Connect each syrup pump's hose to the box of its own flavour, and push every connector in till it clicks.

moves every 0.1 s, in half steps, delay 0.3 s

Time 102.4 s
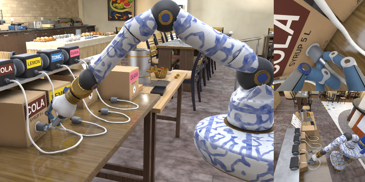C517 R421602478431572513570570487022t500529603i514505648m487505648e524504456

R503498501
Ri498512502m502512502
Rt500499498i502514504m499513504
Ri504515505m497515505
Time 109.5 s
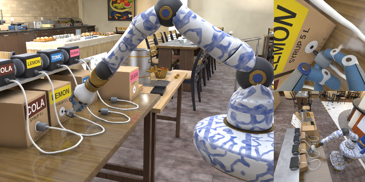C517 R433600515437574525568568473031t500529602i520509650m481508650e529501474

Re498500496
hold
hold
hold
hold
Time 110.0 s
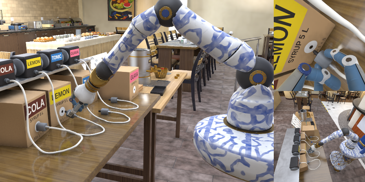C517 R434600515437574525568568473031t500529602i520509650m481508650e528501473

R499520498499500494500e513512566
R494510501497500490500e536520631
R486482512496500493500e543522623
R488476511496500493500
R491490505496498493500
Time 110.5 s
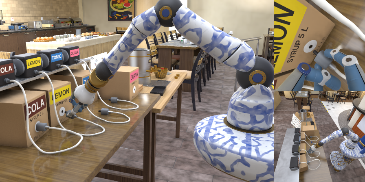C517 R434604515440576525571565472031t500529602i520509650m481508650e531503486

R495498503495498496500
hold
hold
hold
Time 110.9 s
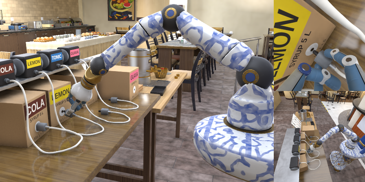C517 R432601516444580523574560471031t500529602i520509650m481508650e535507498

hold
R502502499500502500500
R503506496
R501504497503502501500
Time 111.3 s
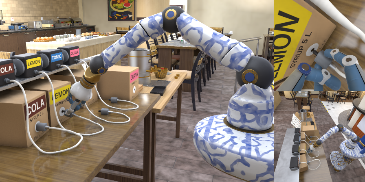C517 R431601516444580522574560471031t500529602i520509650m481508650e535508498

hold
R500500500500500500500
hold
hold
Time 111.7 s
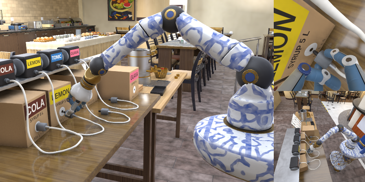C517 R432601516444579524574561470031t500529602i520509650m481508650e534507496

R497498499
R494496501
R493498504
R493498504
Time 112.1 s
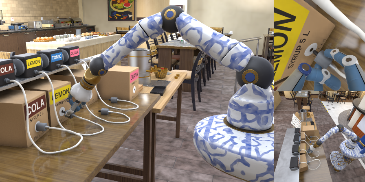C517 R431602516444580523574560470031t500529602i520509650m481508650e534507497

R495498503
R495498503
R493494504
R492490502
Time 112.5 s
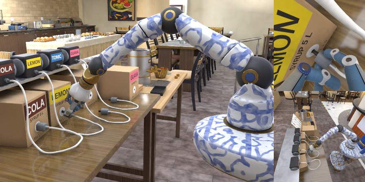C517 R430601517444580523574560470031t500529602i520509650m481508650e534509497

R490490503
R489494504
R487496505
R487498505
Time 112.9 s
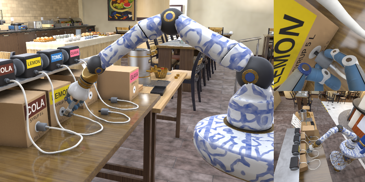C517 R429600517444580523574560470032t500529602i520509650m481510650e534510498

hold
R495498503
hold
hold
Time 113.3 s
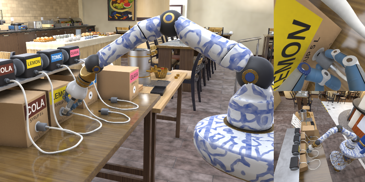C517 R427600518445580523574560470033t500529602i520511650m481511650e533511499

Ri508505500m492505500
Ri507504500m493504500
Ri507504499m493504499
Ri506503499m494503499
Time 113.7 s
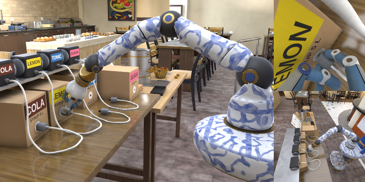C517 R427599518444580523574560470037t500529602i522513650m479513650e533512499

Ri503502498m497501498
R500500500i501501498
Rm500500498
hold
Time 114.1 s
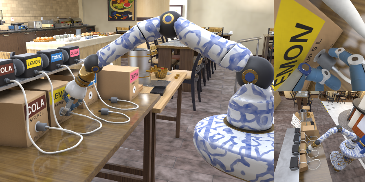C517 R426599518444580523574560470046t500529602i528516649m472516649e533512499

Rm500500499
hold
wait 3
R499498498
hold
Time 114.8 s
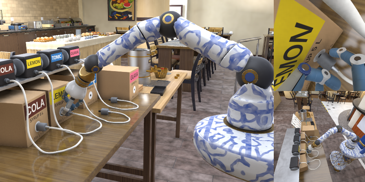C517 R426600518444580523574560470046t500529602i528516647m473516647e533512499

hold
hold
hold
R515506494504500507500
R530512488506500515500
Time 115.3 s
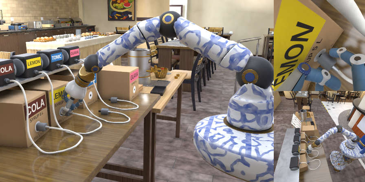C517 R426599518444580523574560470046t500529602i528516647m473516647e533512499

R535510485506498515500e492448427
R538514486e501468461
R533514489501500506500e519490522
R518504495502500508500e521500539
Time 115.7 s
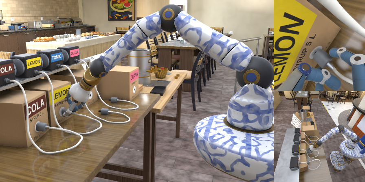C517 R431601516437574525569568473046t500529602i528516647m473516647e532504489

hold
hold
hold
hold
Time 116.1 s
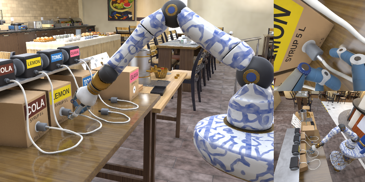C517 R435602515434571526566571475046t500529602i528516647m473516647e535503493

hold
Ri494496502m506496502
hold
hold
Ri492495500m507496500
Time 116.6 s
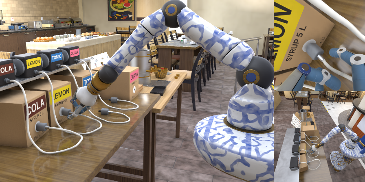C517 R435602515434571526566571474045t500529602i527516647m473516647e535503493

Ri491495499m508495499
Ri491495498m509495499
Ri492495498m509495498
hold
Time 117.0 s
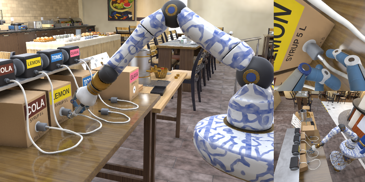C517 R435602515434571526566571474029t500529602i517510649m483510648e535503493

Ri493496497
Ri491495496
Ri489495495m503499499
Ri489495495m505498498
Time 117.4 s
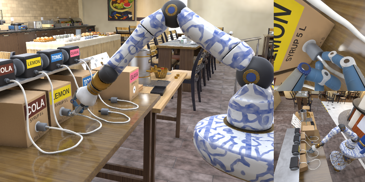C517 R435602515434571526566571474021t500529602i512507647m488506647e535503493

Ri489495495m508499497
R496498502i490496495m510499497
R493494504t500499498m512500496
R488494507
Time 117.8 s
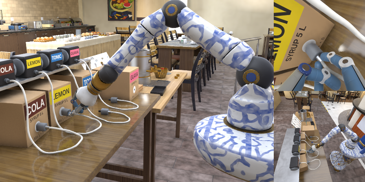C517 R435602515434571526566571474020t500529602i510505647m487505647e535503493

R480496509
R475498509
R474498507i499497499m501493498
R474498507i496492497m502487496
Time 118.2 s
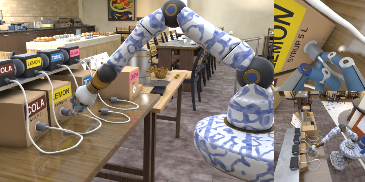C517 R433601516435571526566570474021t500528600i511508647m489510648e534503490

R474500507t500500501i494487495m504485495
Ri492483493m508483493
R482500505t500501502i492483493m508483493
R487502505
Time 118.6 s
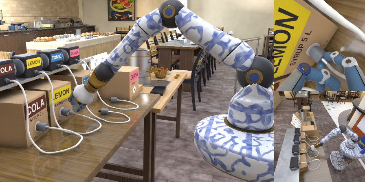C517 R431601516435572526567570474025t500528601i515510648m487510648e531503486

R495504503
R503502501
R506500499
R506498499499500503500i494504500m504504500
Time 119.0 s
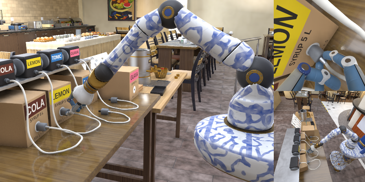C517 R432602516435572526567570474023t500529603i515506647m487505647e532503487

Ri492508500m505510501
Ri494509501m503511502
Ri494509500m503511501
R502502499t500499497i493509499m504510500
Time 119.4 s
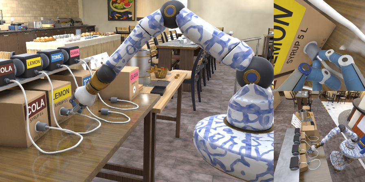C517 R433602516434571526566571474019t500529603i511503647m489503646e534503491

Rt500499498i504507500m496506500
Rt500499497i506504499m493502499
Ri508500499m490497499
Ri509499499m491498499
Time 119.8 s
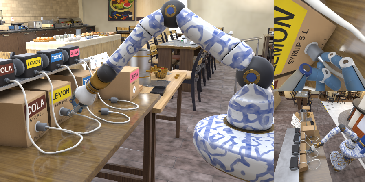C517 R433602516434571526566571474025t500528600i512511647m487513648e534503492

Rt500500501i508501499m493502499
Ri508504500m494505499
Rt500500502i508506501m493506500
Rt500500502i507506501
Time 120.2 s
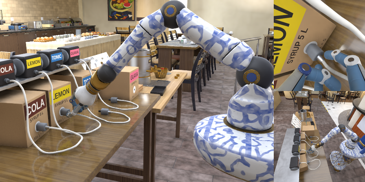C517 R433602516434571526566571474034t500528599i520510646m478510647e534503492

Rt500501502m496503500
hold
hold
hold
